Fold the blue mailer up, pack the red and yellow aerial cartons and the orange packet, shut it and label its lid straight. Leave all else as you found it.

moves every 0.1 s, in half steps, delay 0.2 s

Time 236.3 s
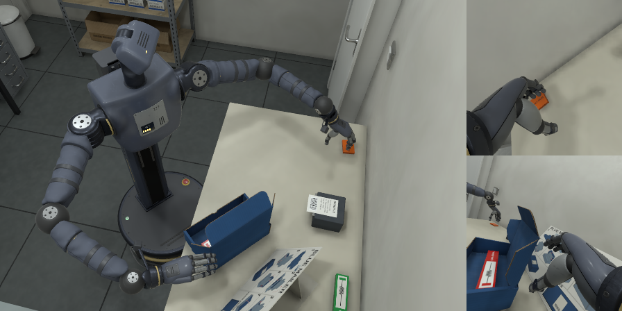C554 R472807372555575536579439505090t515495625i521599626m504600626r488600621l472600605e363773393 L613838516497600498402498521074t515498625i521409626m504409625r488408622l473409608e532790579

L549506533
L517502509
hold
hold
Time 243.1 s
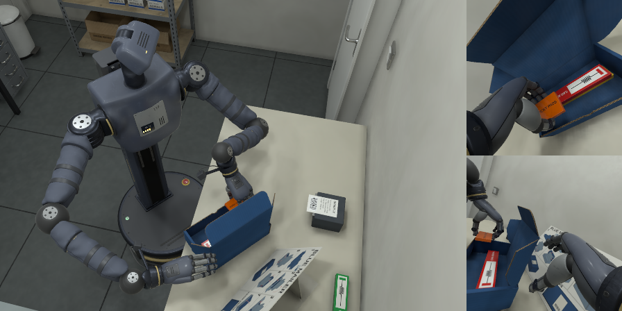C554 R472807372555575536579439505090t515495625i521599626m504600626r488600621l472600605e363773393 L501824432501600501440500580045t514487625i521427625m504427625r488427622l473431609e523814516

L478548435
L499570459499502501500
L507568482
L509550494t501490499i500505499m500503499r500502500
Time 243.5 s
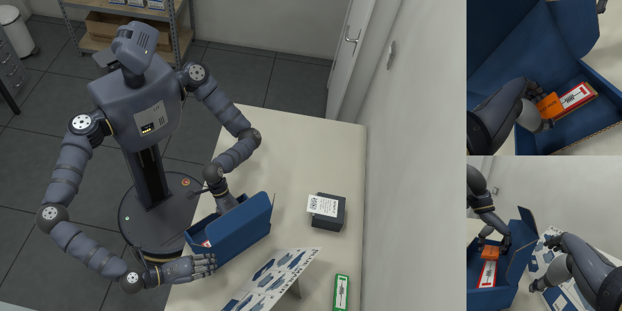C554 R472808372556575536579439505090t515495625i521599626m504600626r488600621l472600605e363773393 L493832416501600500443500582045t514487624i521427625m504427625r487428622l473431609e516814503

L503528500t500497500i500502500m500501500r500501500
Lt500501500i500499500m500499500r500499500l500499500
Lt499502500i500498500m500498500r500498500l500497500
Lt500503500i500496500m500496500r500496500l500496500
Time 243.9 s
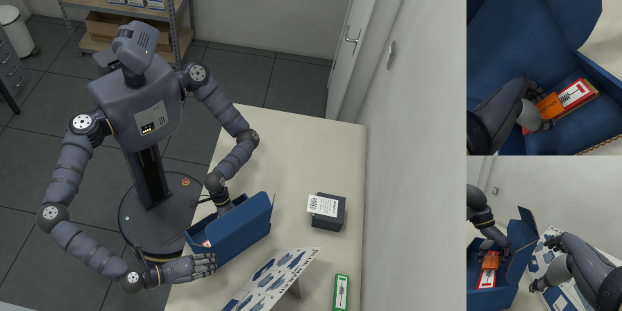C554 R472807373555575536579439505090t515495625i521599626m504600626r488600621l472600605e363773393 L494841415500600500444500583047t514488625i521426626m504427626r487427622l473431609e514818505

Lt500504500i500496500m500495500r500495500l500495500
L501500501t501506500i500489500m500489500r500488500l500483500
Lt501503500i500491500
Lt501500500
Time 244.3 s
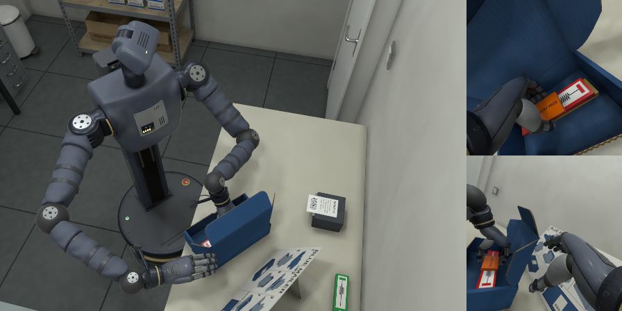C554 R472807372555575536579439505090t515495625i521599626m504600626r488600621l472600605e363773393 L494841415500600500444500583054t514491625i521423626m504423626r487423622l473427609e514818505

hold
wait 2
L500458517
L501420535497502500500t500504500i500495500m500496500r500495500l500496499e527474505
L508420545494510500500t500512500i500487500m500487500r500487500l499489496
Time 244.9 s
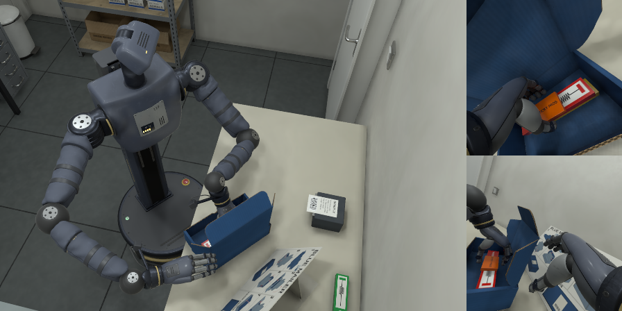C554 R472807372555575536579439505090t515495625i521599626m504600626r488600621l472600605e363773393 L494841415500600500444500583064t515493625i521414626m504414626r487413622l473411609e514818505

L518442550490520501500t500512500
L526458550486526503500
L529468550484530504500
L529470550482532504500l500498499
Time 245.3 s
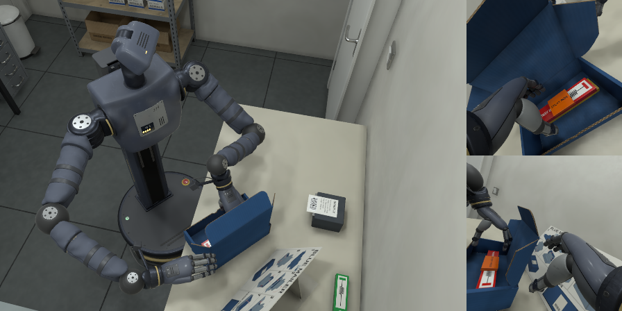C554 R472807372556575536579439505090t515495625i521599626m504600626r488600621l472600605e363773393 L495828422500600496448503585082t515501625i521404626m504405626r487404622l472405607e521814510

L528470551479530504500
L526466553479528504500
L528464551476528504500
L530462549473526504500
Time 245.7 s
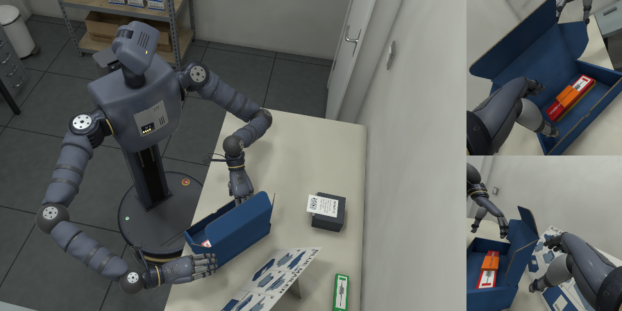C554 R472807372555575536579439505090t515495625i521599626m504600626r488600621l472600605e363773393 L501820432496599483468515594090t515506625i521401626m504401626r487401622l472402606e529813530

L533460549473524504500
L539456543472522502500
L548454537469522502500
L559454529469522502500
